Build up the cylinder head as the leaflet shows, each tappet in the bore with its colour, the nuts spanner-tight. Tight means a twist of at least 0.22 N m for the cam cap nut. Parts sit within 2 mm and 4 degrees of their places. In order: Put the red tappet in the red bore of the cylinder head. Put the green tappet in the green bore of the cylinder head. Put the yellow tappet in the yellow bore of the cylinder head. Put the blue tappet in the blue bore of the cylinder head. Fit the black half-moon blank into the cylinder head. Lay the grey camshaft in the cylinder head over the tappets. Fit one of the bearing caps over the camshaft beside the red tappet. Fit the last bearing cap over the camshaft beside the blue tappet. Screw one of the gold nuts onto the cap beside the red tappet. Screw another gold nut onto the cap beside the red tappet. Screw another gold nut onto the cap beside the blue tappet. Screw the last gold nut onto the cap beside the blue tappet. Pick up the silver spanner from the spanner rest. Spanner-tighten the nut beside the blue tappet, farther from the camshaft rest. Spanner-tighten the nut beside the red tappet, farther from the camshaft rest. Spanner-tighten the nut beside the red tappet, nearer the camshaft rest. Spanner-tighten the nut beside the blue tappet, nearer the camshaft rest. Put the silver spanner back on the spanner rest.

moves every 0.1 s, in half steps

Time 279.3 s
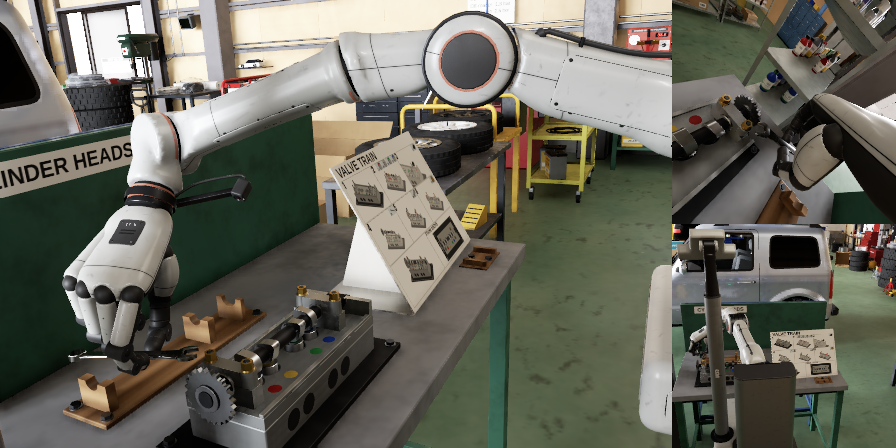C517 R435590412492599494482493402000t525552654i526581656m509564589r486562579l469559572e540506424

R506500500498500501500
R512502498
R513500500498500501500
R510496499
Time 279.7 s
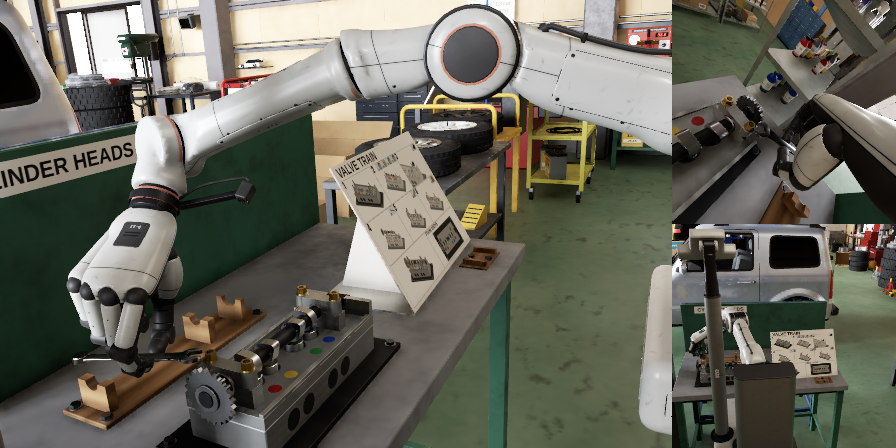C517 R437590412491599493482492402000t525552654i526581656m509564589r486562579l469559572e540504424

R510498499
R508498499
R507498502
hold
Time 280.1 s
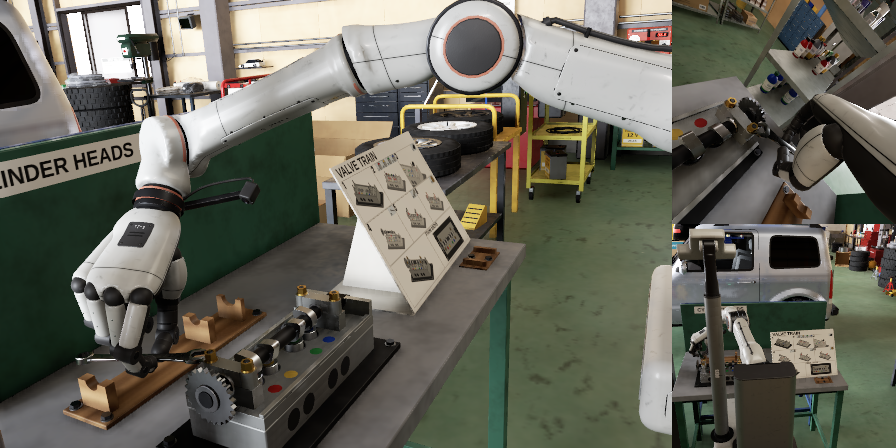C517 R438591412492599493482492402000t525552654i526581656m509564589r486561579l469559572e541503424

R505496507500504500500
R506496511500510500500
R508496516500520500500
R509498520500528500500
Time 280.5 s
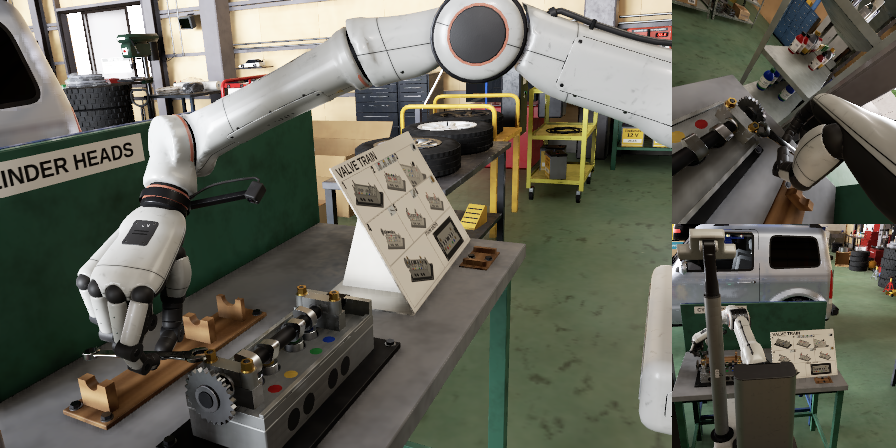C517 R438591414491599494474492404000t525552654i526582656m509564589r486562579l469559572e543499425

R511496519500530500500
R511496519500530500500
R510496516501528502500
R510496511501522502500
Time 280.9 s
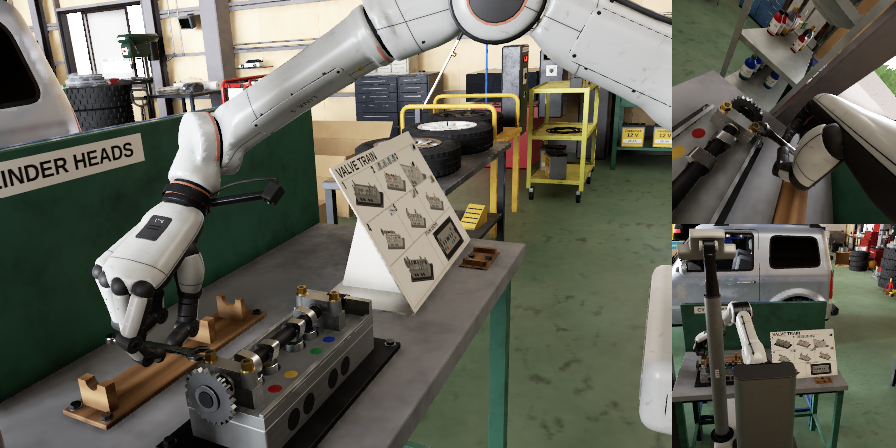C517 R440591418491599495455492411000t525552654i526582656m509564589r486562579l469559572e548489425

R507496502
R502496495
R505498496500500500500
R508498499500502500500
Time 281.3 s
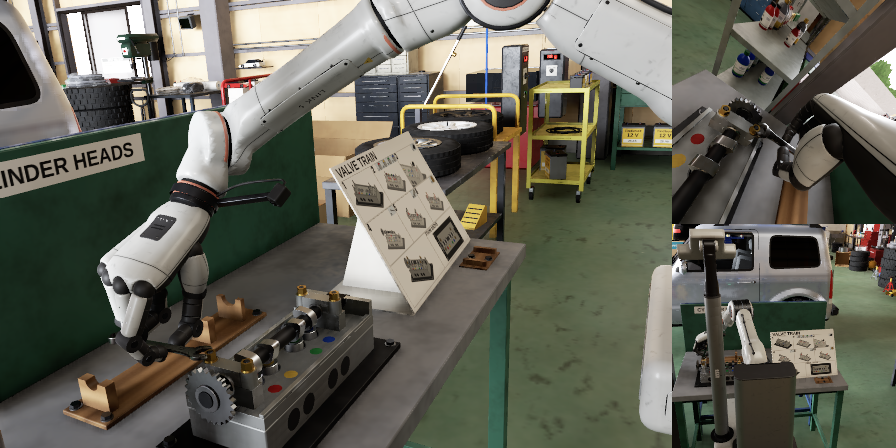C517 R441591418490599496448492415000t525552654i526581656m509564589r486562579l469559572e550486424

R508496499501498502500
R505496496501492502500
R506498498500496500500
R509498501499502498500
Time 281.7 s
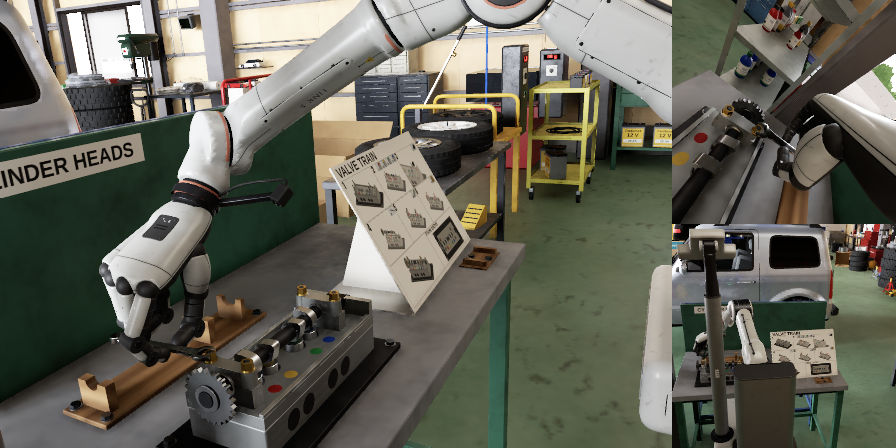C517 R442591417490599496450492414000t525552654i526581656m509564589r486562579l469559572e550486424

hold
hold
R503498501
hold
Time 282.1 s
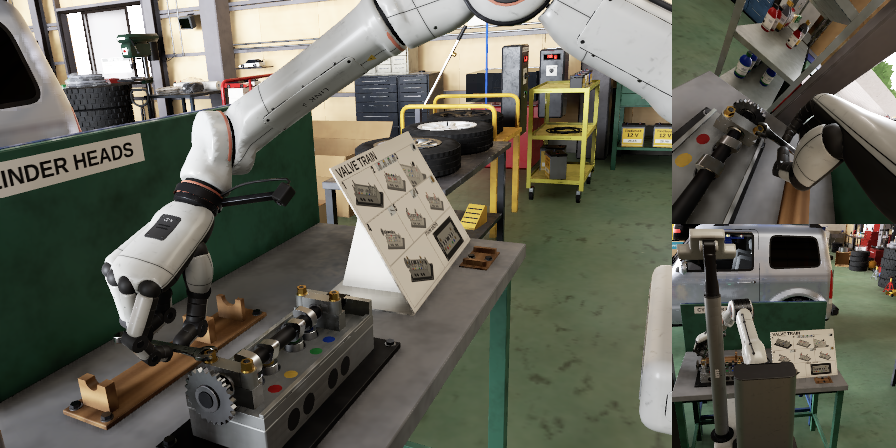C517 R442590417491599496449492414000t525552654i526581656m509564589r486562579l469559572e550485424

hold
hold
R506496500
R508496499
R508496504500508500500
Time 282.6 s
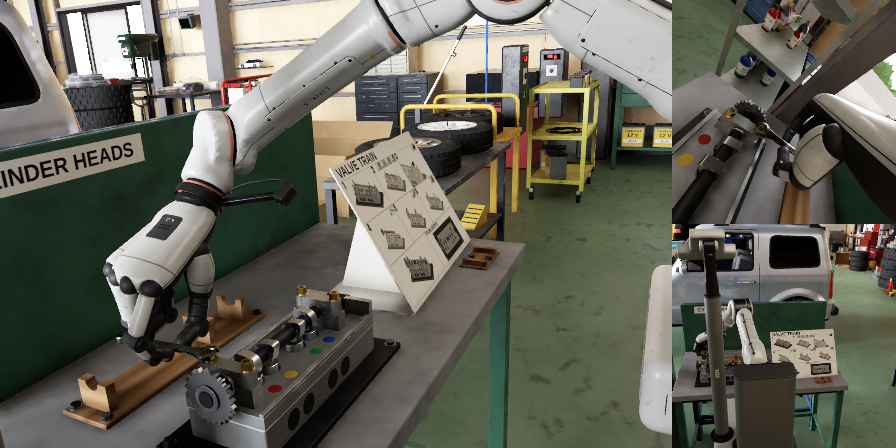C517 R443590417491599496449492414000t525552654i526581656m509564589r486562579l469559572e551485424

R507498508500516500500
R510498509500520500500
R510496511500524500500
R513496512500528500500
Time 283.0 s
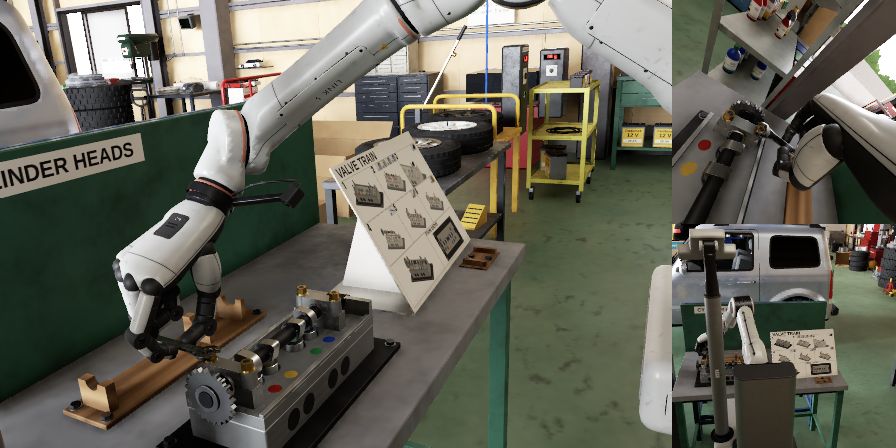C517 R444591419491600497437492423000t525552654i526581656m509564589r486562579l469559572e554480424

R515496512501530502500
R515496512501532502500
R515498512500534500500
R517498511502534499500
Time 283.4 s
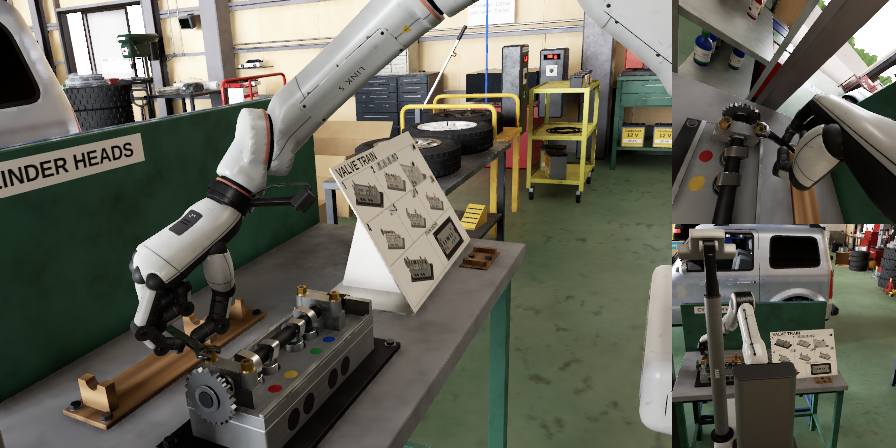C517 R446590422490599498422491438000t525552654i526582656m509564589r486562579l469559572e560474422

R519496510503534501500
R518496509501534502500
R518498509500532500500
R517498507502528499500
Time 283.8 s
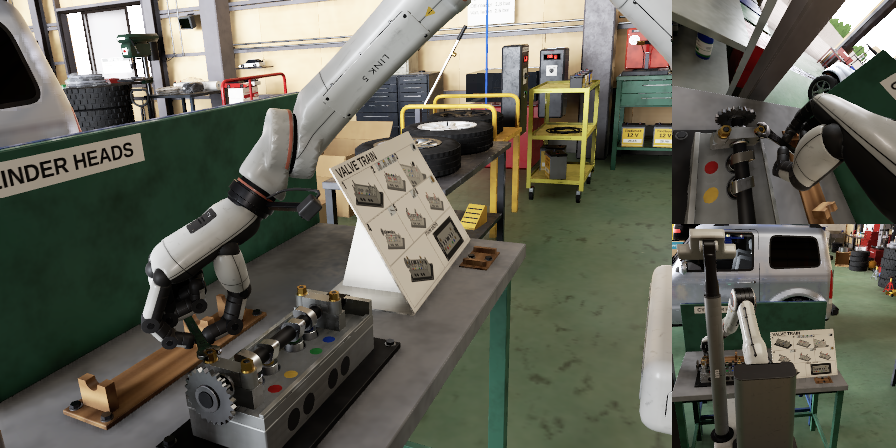C517 R450591424490600501407491463000t525552654i526582656m509564589r486562579l469559572e565468419

R517496505503524501500
R514498504503522501500
R511498502502518499500
R507498502
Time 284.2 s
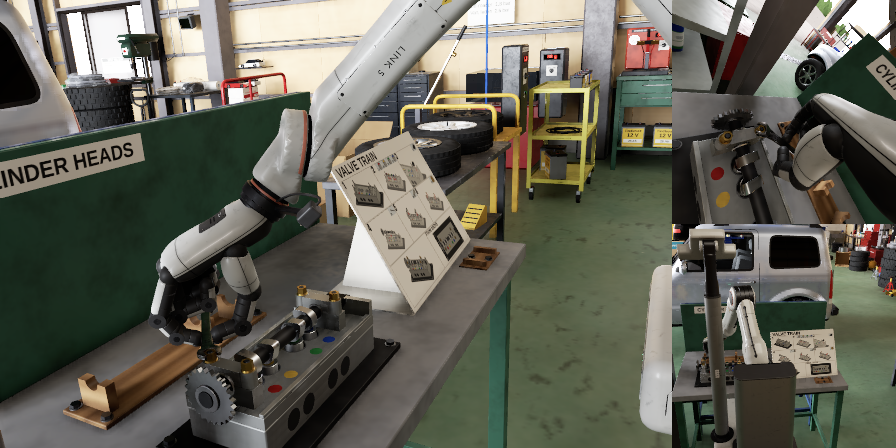C517 R452591425491600503403492478000t525552654i526582656m509564589r486562579l469559572e568465416

hold
R504498501500500500500
hold
hold
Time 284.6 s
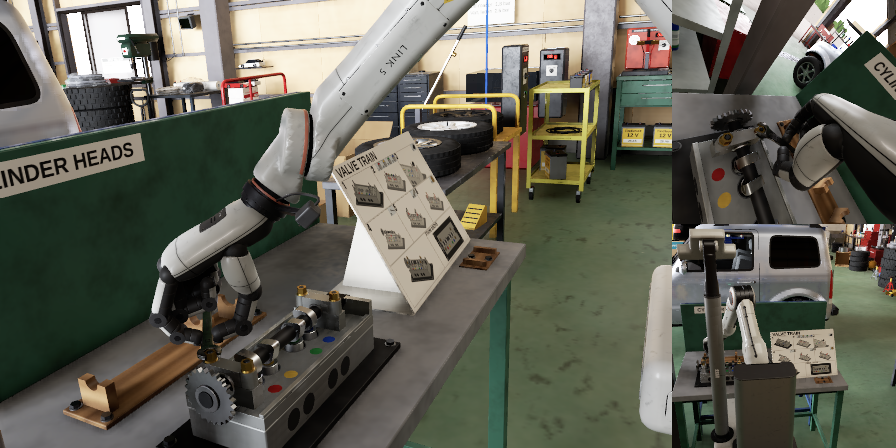C517 R452591425491600503402492480000t525552654i526582656m509564589r486562579l469559572e568464416

R500498500500490500500
R495498498500482500500
R496498499501486502500
hold
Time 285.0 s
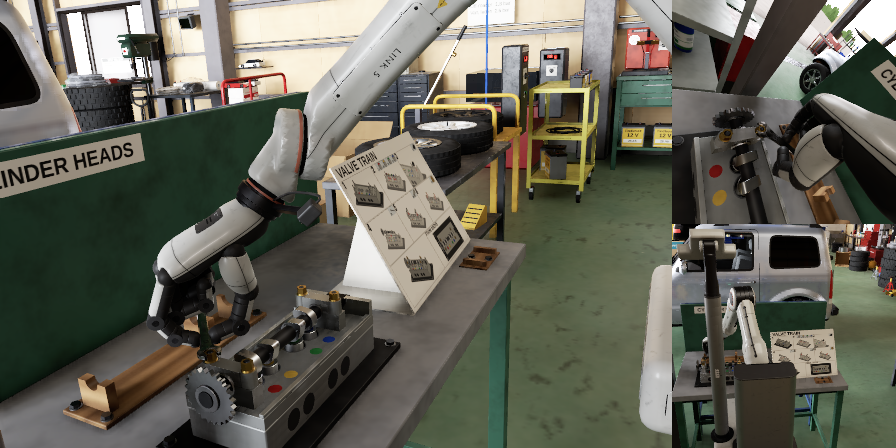C517 R451591425491600503404492472000t525552654i526582656m509564589r486562579l469559572e567466417

R501496502498496501500
R499496503
R499498504500502500500
R502496506500508500500
